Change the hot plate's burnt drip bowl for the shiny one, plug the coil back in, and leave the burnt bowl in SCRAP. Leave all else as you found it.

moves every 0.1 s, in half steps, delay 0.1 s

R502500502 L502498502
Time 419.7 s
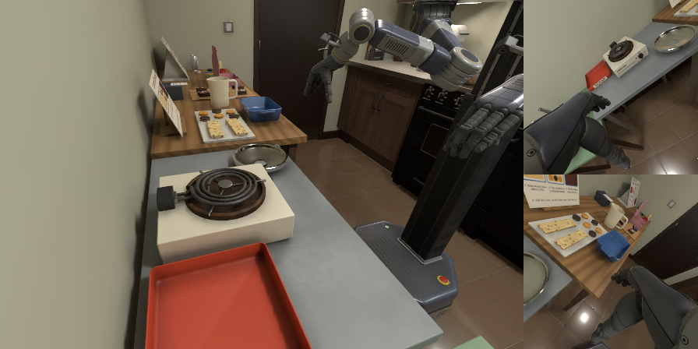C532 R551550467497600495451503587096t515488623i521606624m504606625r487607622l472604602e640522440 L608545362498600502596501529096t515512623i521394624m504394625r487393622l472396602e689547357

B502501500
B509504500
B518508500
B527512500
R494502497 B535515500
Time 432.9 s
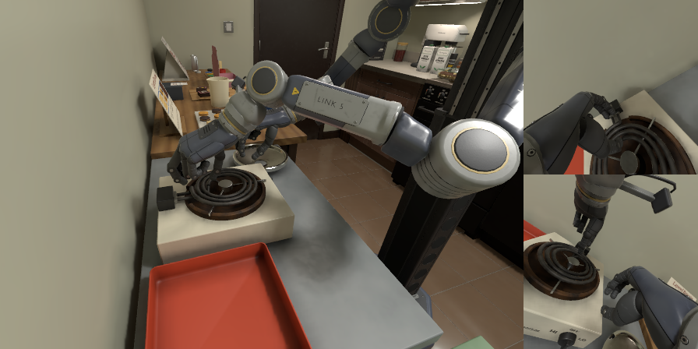C532 R494571395461592493410461484019t515529625i523564625m506564625r490540566l479539560e553554478 L469567361485598513594510531045t515483624i524423625m506423625r490460566l479461559e570534324

R504524501 L502522498
R502520500 L502518500
R502518500 L502516500
R502516500 L502510500
Rt500495501
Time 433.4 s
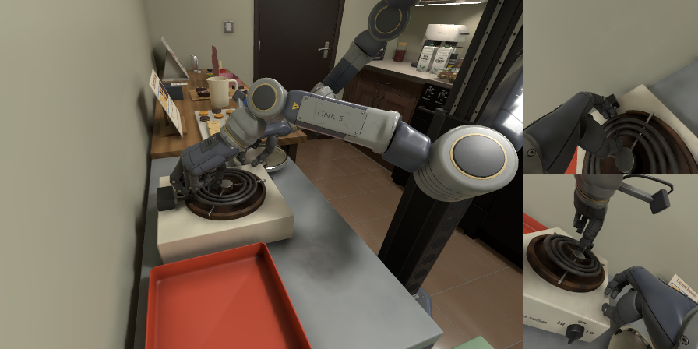C532 R495576395461592493410460484014t515534623i523564625m506564625r490540566l479539560e556555479 L469573360485598513594511531044t515482624i524423625m506423625r490460566l479461559e572537325

Rt500493501
Rt500491501 Lt500503500
Rt500490502 Lt500497500i500504500m500503500
Rt500489503 Lt500496500i500505500m500504500
Rt500489503
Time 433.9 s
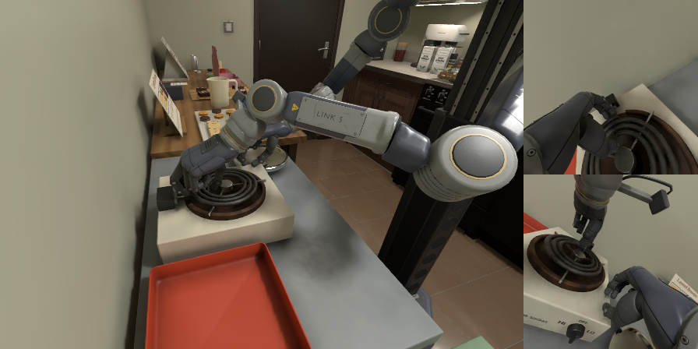C532 R495576395461592493410460484015t515534622i523564625m506564625r490540566l479539560e557556479 L469573360485598513594510531041t515481624i524424625m506424625r490460566l479461559e572537325

Rt500488503 Lt500497500i500504500m500504500
Rt500487503 Lt500501500i500499500m500504500
Rt500486503 Lt500502500i500499500m500504500
Rt500485503 Lt500496500i499503500m500501500r500500499
Lt501484497i499509499m500506498r500500497l500499498
Rt500484503 Lt501482497m500507498l501500497
Lt501481496i499510498m500509497r500500497
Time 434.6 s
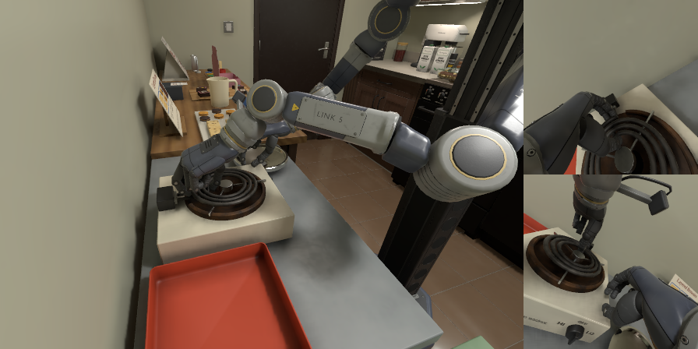C532 R495575395461592493410460484016t515533623i523564625m506564625r490540566l479539560e556556479 L469573360485598513594510531034t515478624i523428625m506429625r490460565l479461559e572537325

Rt500483503 Lt501480495m500509497r500500497l501499498
Rt499482503 Lt501478494i499513497m500512496r500500497l501500498
Lt501477494r500500497l500500498
Rt499481503 Lr500500497l500500498
R502514500 Lt502475493i498514497m499513496l500500498
Rt499480503 L506498503t502470490i498516496m499515495r500499497l500499498
L513498506l500499498
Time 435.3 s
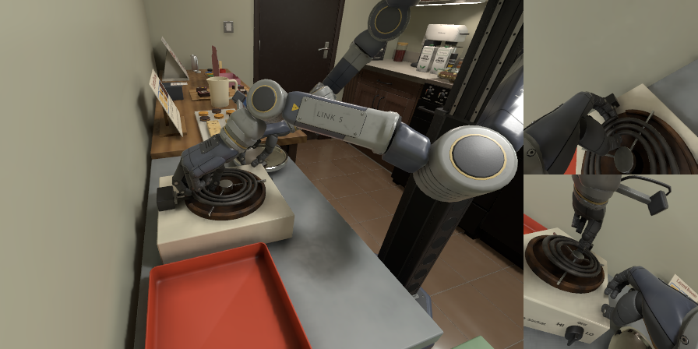C532 R494575395461592492410460484017t515532624i523564625m506564625r490540566l479539560e556556479 L469573360485598513594510531032t516477624i524429625m506430625r491460559l479460554e572537325

Rt499480503 L521500508i498518495m500516494
R504516501502500498500 L527500510t502473491r499499499l500499499
Rt499480502 L529498511
Rt499479502 L525498510e510504491
L515500507r500499499l500499499
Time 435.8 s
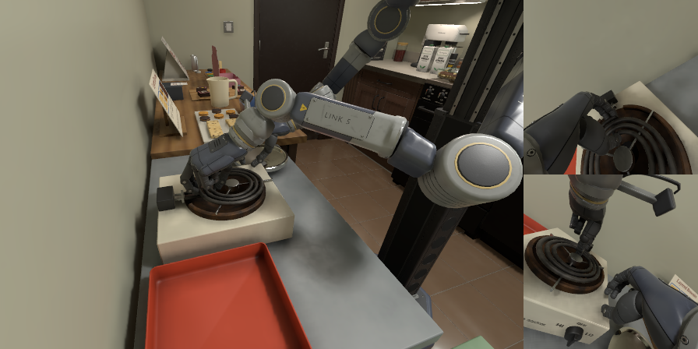C532 R494575395461592493410460484017t515532625i523564625m506564625r490540566l479539560e556555479 L474573362485598513594510531032t515475624i524428626m506429625r490459557l478459551e575540325

Rt499478502 L506500501
Rt499477501
hold
Lt503471490r500499500
Rt498477502
R504514501 L502496500
R504502501 L502484500
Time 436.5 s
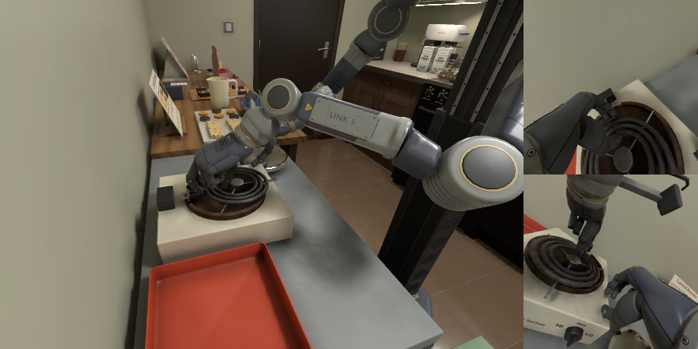C532 R494575395461592493410460484018t515531624i523564625m506564625r490540566l479539560e556555479 L476573362485598513594510531032t515476624i524429626m506429625r490457556l478458551e575540324

R506490501 L504468501
R506482501e486492498 L506452501
R504478499t499488500 L513444496500500502500
R503478494502494498500t500502500 L534456477499500504500
R506480489503488494500t501516499 L556474455497498508500
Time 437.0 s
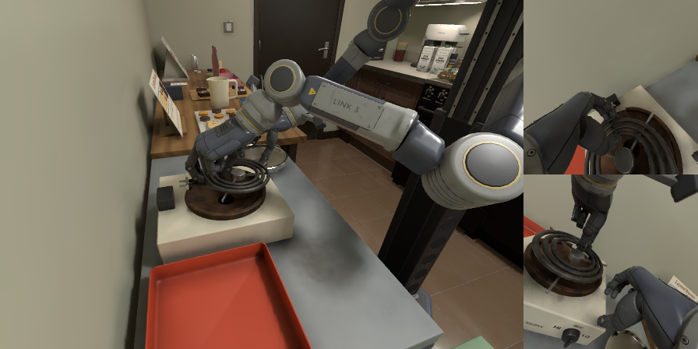C532 R495572395462592493409461484039t513510626i523564625m506564625r490540566l479539560e554554478 L477564362484598513594511531032t515476624i524430625m506430625r490457556l478458551e574538322

R508488479504480490500t501518499 L573490437496498510500e575536462
R509496473506476487500t501514498 L580498430496498510500e593542465
R509498473506474487500t501507499 L583502429496498510500e601544478
R509500473506472487500 L582506430496498510500e607544491
R508500475506474487500 L584510433497498508500e610544506
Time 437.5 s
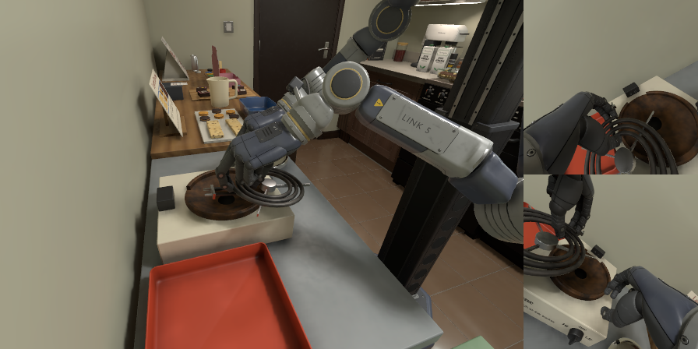C532 R496569389472596491411471465021t515528624i523564625m506564625r490540566l479539560e547549478 L495561345475596509592521533032t515477624i524430625m506430625r490457556l478458551e597548314

R508500475506474487500 L583512437497498508500e610542522
R509498473507474485500 L585518439497496506500t504469489i497516495m500514495e609538538
R506498475506474487500 L585522441497496504500e600540567
R505498481504480490500 L571522453e572540593
R506500489501488494500 L556520465500498500500e542536604
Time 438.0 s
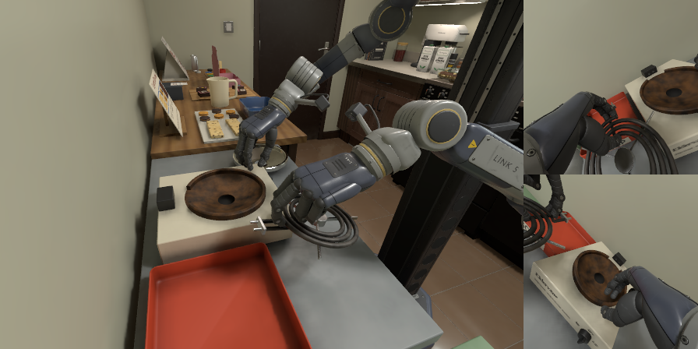C532 R498570382486599492419484444020t515529624i523564625m506564625r490540566l479539560e538542477 L516565329467594506589529535032t515477624i524430625m506430625r490457556l478458551e628561324

R503500492501492496500 L552520470e519530621
R503500496503494496500 L547518471498498500500e480524647
L536512478498498500500e439510660
L529508484e438496619
L530510489e467492567
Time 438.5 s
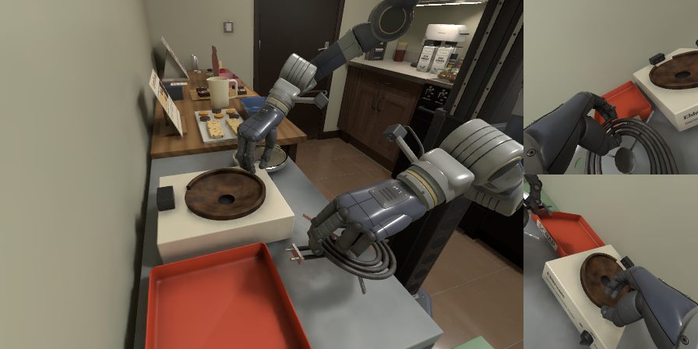C532 R499570379492600494424490435020t515529624i523564625m506564625r490540566l479539560e536539475 L530569318465593505588531536032t515477624i523430625m506430625r490457556l478458551e627568362

R502500500 L531510485500500500500e486494536
L529510483500498500500e494496523
L529510483e500498514
L536512480500498500500e505500509
L543514475e509500506
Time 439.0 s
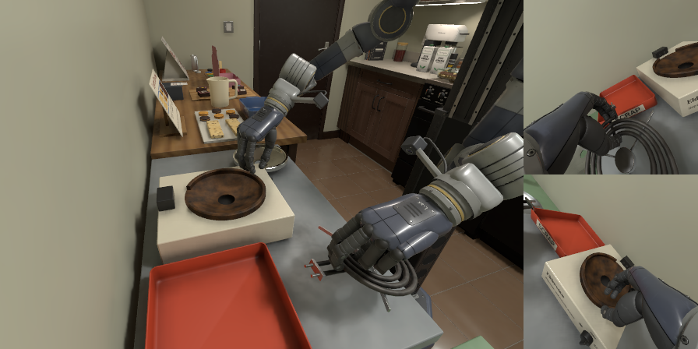C532 R499570379492600494424490435020t515529624i523564625m506564625r490540566l479539560e536539475 L537573314465593504587532537032t515477624i523430625m506430625r490457556l478458551e621566375

L531508483e506502499
L513502492500500500500e507502497
Le505502497
hold
hold
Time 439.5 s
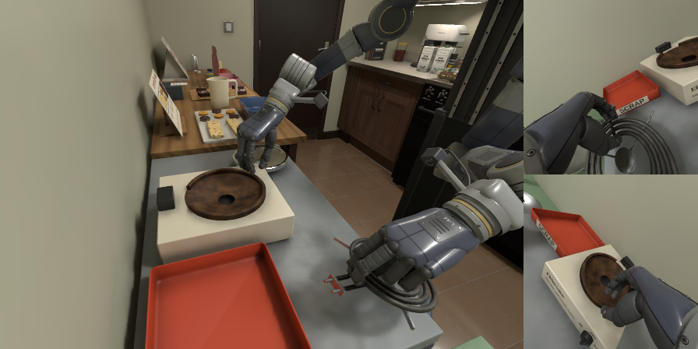C532 R499570379492600494424490435020t515529624i523564625m506564625r490540566l479539560e536539475 L543575310464593503587533538032t515477624i523430625m506430625r490457556l478458551e622565376

R504506503
R503514505498502502500
R504520503
R502520500
R500520500
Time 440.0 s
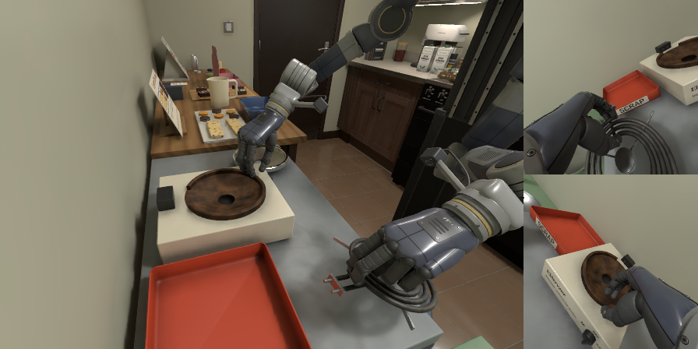C532 R500573379492599493424489436020t515529624i523564625m506564625r490540566l479539560e538541476 L543575310464593504587532538032t515477624i523430625m506430625r490457556l478458551e622565376

R500518500
R500512500
hold
hold
hold
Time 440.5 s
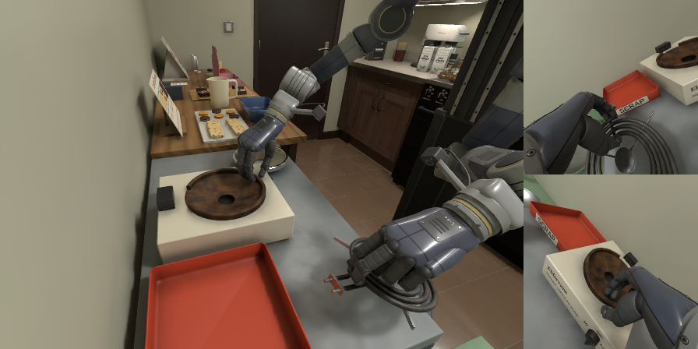C532 R499576379491599493424489436019t515529624i523564625m506564625r490540566l479539560e539543476 L543575310464593504587532538032t515477624i523430625m506430625r490457556l478458551e622565376

Rt500504500i500496500m500496500
hold
Ri500496500m500496500
Rt500505500i500496500m500496500
Ri500496500m500496500
Rt500505500i500496500m500496500
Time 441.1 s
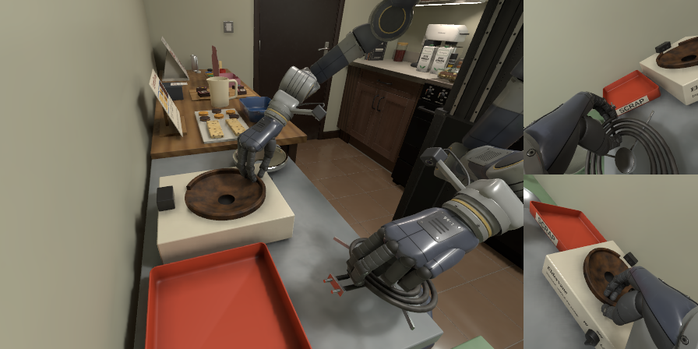C532 R499576379492599493424489436012t515533624i523559625m506560625r490540566l479539560e539543476 L543575310464593504587532538032t515477624i523430625m506430625r490457556l478458551e622565376

Rt500505500i500495500m500496500
Rt500504499i500499500m500499500
Rt501512496i499495498m500496498r500500498l500500498
Rt502520492i498491496m500492496r500500497
Rt502522490i498490495m499490494l501500497
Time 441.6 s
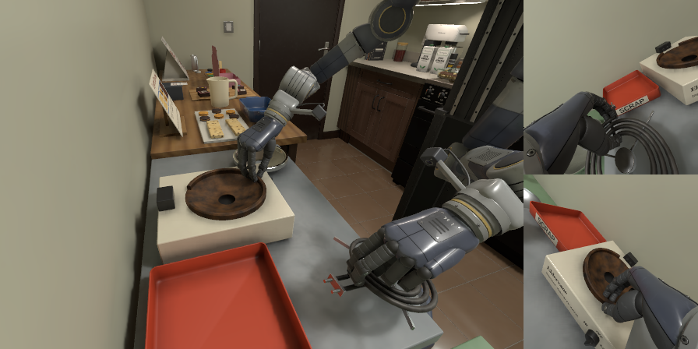C532 R499576379491599493424489436006t515535625i524557626m506557625r490540566l479539559e539543476 L543575310464593504587532538032t515477624i523430625m506430625r490457556l478458551e622565376

Rt502522491i498488495m499489494r500500497
Rm499489495r500500497l501501497
Li499515496m499513496
Rr500500497l500500498
R504498503498498502500l500500498
R507486507493498507500r500501497l500500498
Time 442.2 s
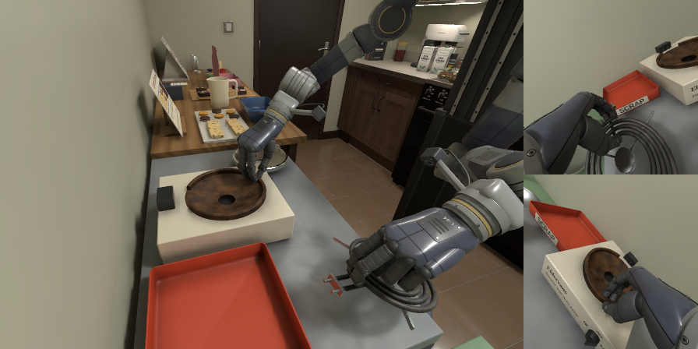C532 R499576379491599493424489436004t516537624i524556625m506556625r490540560l479540555e539543476 L543575310464593504587532538032t515477624i524430625m506430625r490457556l478458551e622565376

R509470510488498514500
R510458514482496521500i497489496l500501498e533516536
R513456508480494523500r499501498e537516534
R509460493480494521500e527516519
R507470471485494516500e507510493
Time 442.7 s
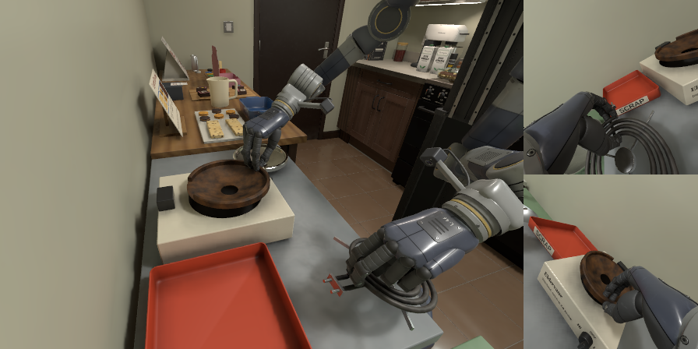C532 R500570381480596482428473436004t515537624i524556625m506557626r490541557l479540552e546547483 L543575310464593504587532538032t515477624i524430625m506430625r490457556l478458551e622565376

R504484440493492507500m499488493r500502499l500501499
R502494417498490502500
R499498407498490502500
R499498407498492502500e458480424
R501498407500492502500e460474422
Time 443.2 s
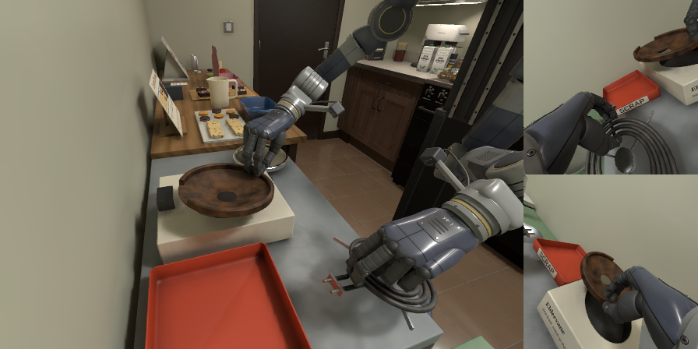C532 R500565363474592472436461433004t515537624i524556625m506557625r490543556l478542551e541546472 L543575310464593504587532538032t515477624i524430625m506430625r490457556l478458551e622566376

R501496407500492502500e466472421
R501496407498490500500e473470420
R501496407498490500500e478470421
R499496409498492502500e483468418
R500500415500492502500
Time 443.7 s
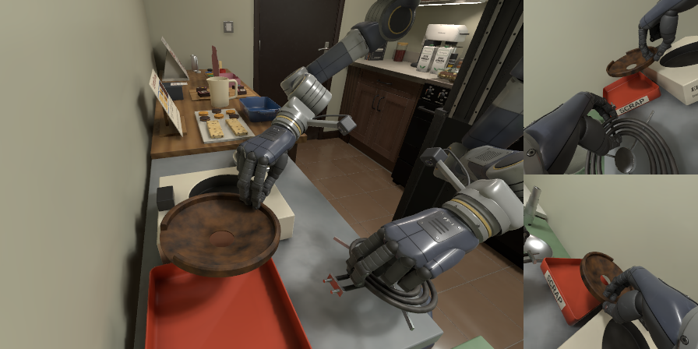C532 R500565337476592470442462428004t515537624i524556625m506557625r490543556l478542550e532538450 L543575310464593504587532538032t515477624i524430625m506430625r490457556l478458551e622565376

R499510435502492498500
R497522457505494497500
R495532481507496495500
R497538495507498495500
R496532501505498495500t504521492i497488495m499487493
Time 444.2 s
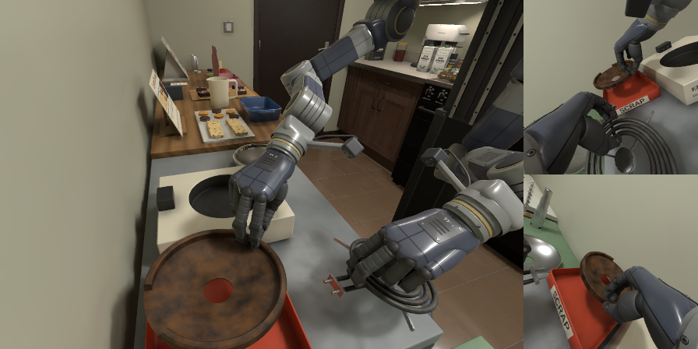C532 R499570321481594472446466423004t515537624i524556625m506557625r490543556l478542550e530532434 L543575309464593504587532538032t515477624i524430625m506430625r490457556l478458551e622566376

R498522502505498497500
hold
hold
hold
hold
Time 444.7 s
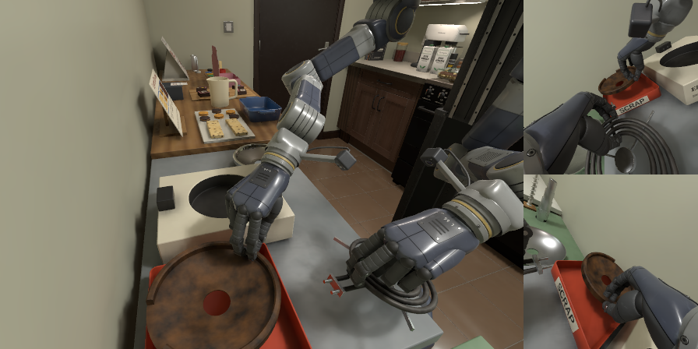C532 R499575321483596476446471421004t516537624i523556626m506557625r490543556l478542550e531531432 L543575310464593504587532538032t515477624i524430625m506430625r490457556l478458551e622566376

R502510502
R502522502500500498500
R499534504e503500492
R497540504502500498500e506502491
R499540504503500496500e508506489
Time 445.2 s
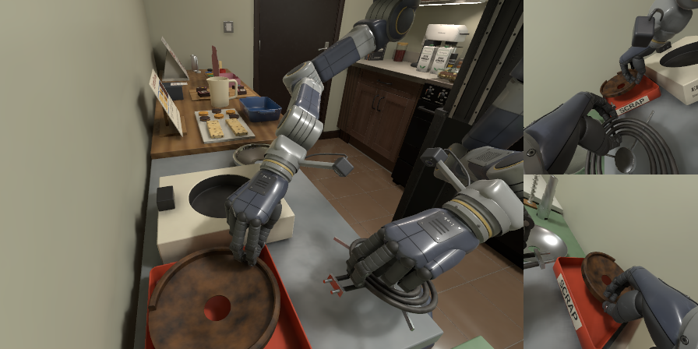C532 R498580321484596476446472421004t516537624i523556626m506557625r490543556l478542550e532532432 L543575310464593504587532538032t515477624i524430625m506430625r490457556l478458551e622565376

R502534502
R502526502
R502518502t502520493
R501508504
hold
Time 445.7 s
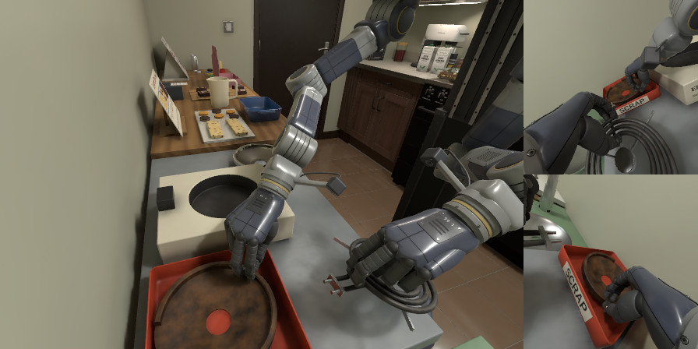C532 R498589321486596478446474420004t516537624i523556626m506557625r490543556l478542550e534534430 L543575310464593504587532538032t515477624i524430625m506430625r490457556l478458551e622565376

R502498502
hold
R502498502500500500500t502516494i499491496m499491495
Rt501505499i500497499m500497499
Rt500499500i500501500m500501500
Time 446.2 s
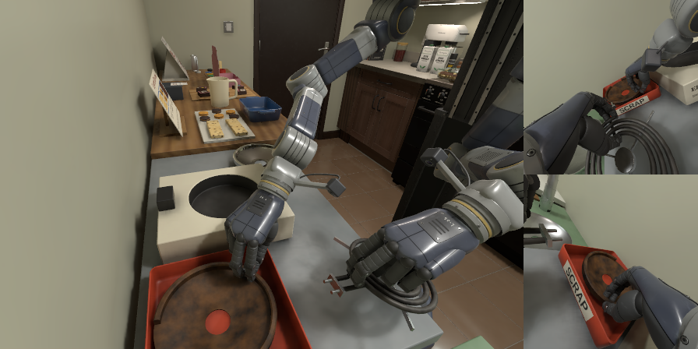C532 R498590321486596478446474420004t515537624i523556625m506557625r490543556l478542550e534534430 L543575310464593504587532538032t515477624i524430625m506430625r490457556l478458551e622565376

Rt500498500i499502500m500502500
Rt500497500i499503500m500503500
Rt500496500i500504500m500504500
Rt500494500i500506500m500506500r500498504l500498504
Rt500496500m500504500l500499503
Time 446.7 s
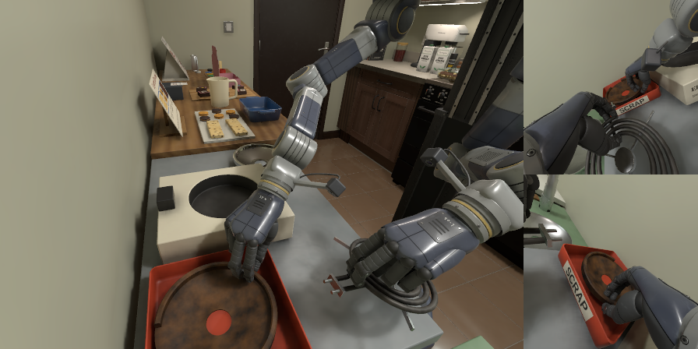C532 R498590321486596478446474420012t515533625i523560626m506560626r490543556l478542550e534534430 L543575310464593504587532538032t515477624i524430625m506430625r490457556l478458551e622565376

Ri500503500r500498507l501498506
Rr500500504l501499503
Rr500500503l500500502
Rr500500502l500500502
Rr500500502
Rr500500502
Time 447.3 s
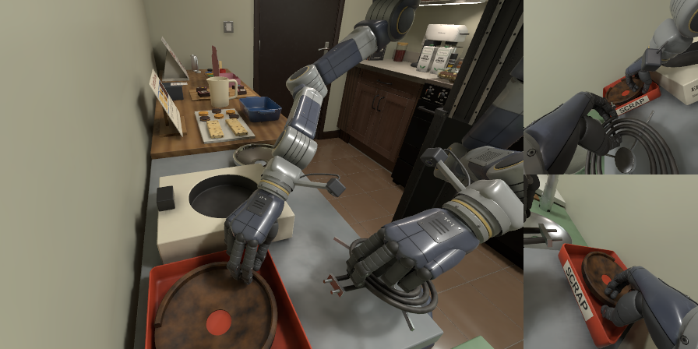C532 R498590321486596478446474420020t515529625i523565626m506564626r490541563l478540557e534534430 L543575310464593504587532538032t515477624i524430625m506430625r490457556l478458551e622565376

R502494502r500500502l501500502
R502476502497500504500
R504454503493500505500r500499501
R503434509491500507500
R503424517489500508500e486500534
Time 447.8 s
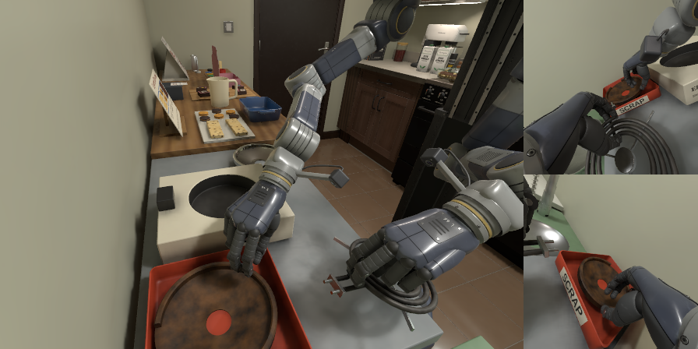C532 R498583321484595475446470421020t515529625i523565626m506564626r490541566l479539559e533534432 L543575310464593504587532538032t515477624i524430625m506430625r490457556l478458551e622565376

R505434533489500508500e488504549
R506450552491500507500e492512561 Lt503468488i497516496m500512497
R506470574495498503500e497520577
R507488590498498502500e503522590
R508496599
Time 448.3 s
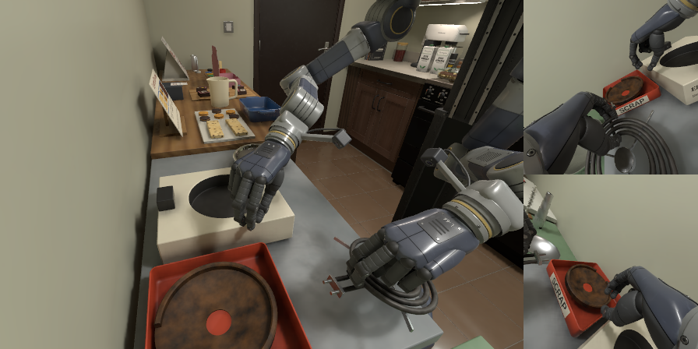C532 R499569335478592467449460424020t515529625i523565626m506564626r490540566l479540559e531537447 L543575310464593504587532538032t515476624i523429625m506429626r490457556l478458551e622566376

R507498603500496500500 Lm500514495
R507500605
R507500605500496500500e524500599
R507502603e526488600
R507500603502496500500e528480598
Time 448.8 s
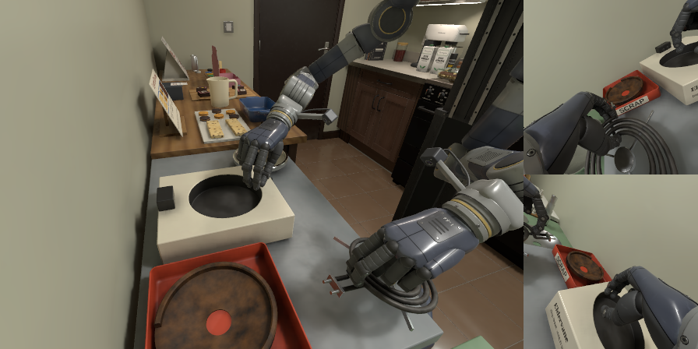C532 R501568363478591465451459423020t515529625i523565626m506564626r490540566l479540559e537542475 L543575310464593504587532538032t515476624i523429625m506429625r490457556l478458551e622566376

R509500603e532470599
R509502603500496498500e532458599
R509504603500496498500e535444597
R511504605500496500500e535430593
R513502604e532412586
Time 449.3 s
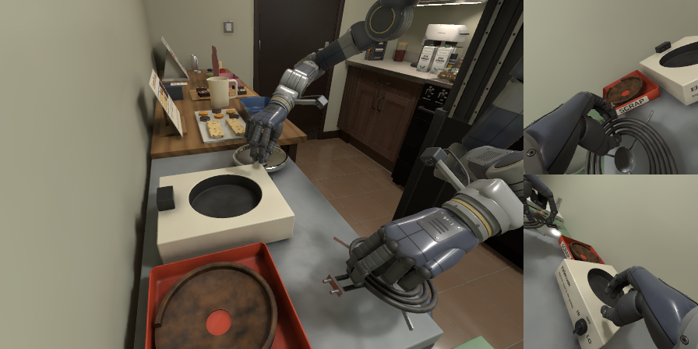C532 R503568391479591464454458422020t515529625i523565626m506564626r490540566l479540559e548534502 L543575310464593504587532538032t515476624i523429625m506429625r490457556l478458551e622565376

R513504604500498498500e528392578 L504498501
R516506602500496498500
R516506600
R516504602502498500500
R520504601
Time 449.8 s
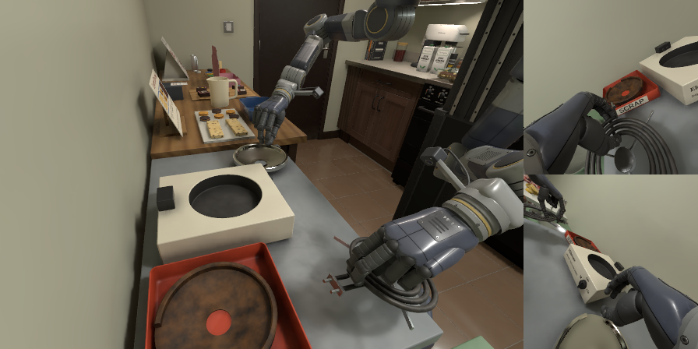C532 R508570419480591463455458421020t515529625i523565626m506564626r490540566l479540559e556503522 L543575310464593504587532538032t515476624i523429625m506429625r490457556l478458551e622566376

R520504599500496500500
R520504599e519420497
R520504599498496500500e537456508
R521506595e548480516
R519516582500498500500e544500517
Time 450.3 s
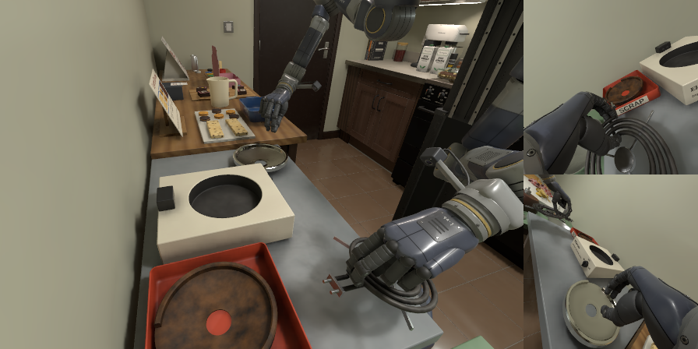C532 R513571447480590462458457420020t515529625i523565626m506564626r490540566l479540559e563477523 L543575310464593504587532538032t515476624i523429625m506429625r490457556l478458551e622566376

R516526565e536522516
R508534538500498500500e520532513
R504534515
R502520502
hold
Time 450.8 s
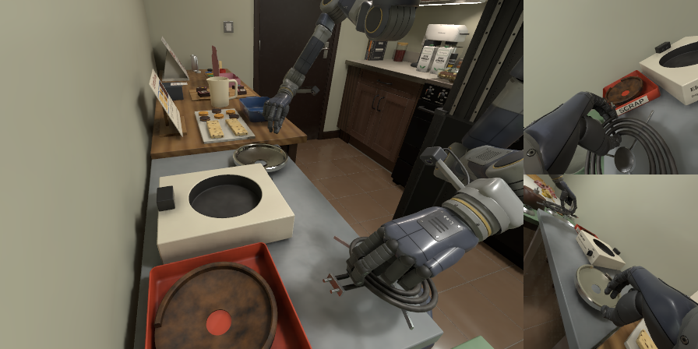C532 R515579460481590462459457420020t515529625i523565626m506564626r490540566l479540559e571482527 L543575310464593503587532538032t515476624i523429625m506429625r490457556l478458551e622565376

R502498498
hold
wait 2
R503498496
hold
hold
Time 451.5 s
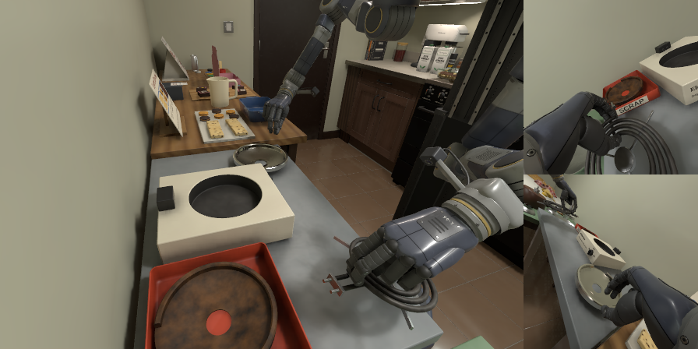C532 R515579459481590462459457420020t515529625i523565626m506564626r490540566l479540559e570483527 L543575310464593503587532538032t515476624i523429625m506429625r490457556l478458551e622565376

hold
R499508494
R496520487
R495530483502498500500
R493536483
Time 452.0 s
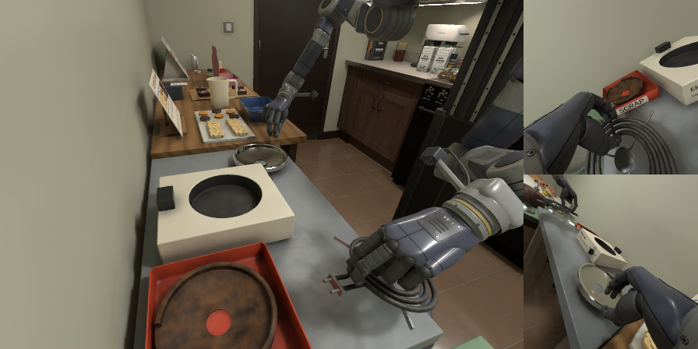C532 R515582457481590462459457419020t515529625i523565626m506564626r490540566l479540559e569486527 L543575310464593503587532538032t515476624i523429625m506429625r490457556l478458551e622565376

R494532485
R498524488
R498518489
R499516492
R501510496e502516500
